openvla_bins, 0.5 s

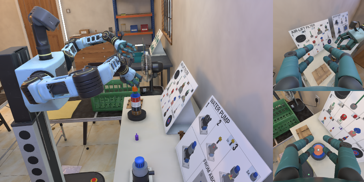R -4 -47 1190, 44 43 79, 81 19 -56, 22, tips 19 -19 131, 19 19 131, -19 19 131, -19 -19 131. L -30 -237 1327, 71 58 -40, -66 34 -67, 26, tips 18 21 131, 19 -21 131, -19 -21 131, -19 21 131. Base. Camera 1451, -7 -91 -40

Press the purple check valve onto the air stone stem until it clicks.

116 140 80 119 139 141 41 128 130 128 128 124 127 128 125 127 128 131 127 128 128 128 128 128 128 59 128 128 128 128 128 128 128 128 128 128 128 128 128 128 128
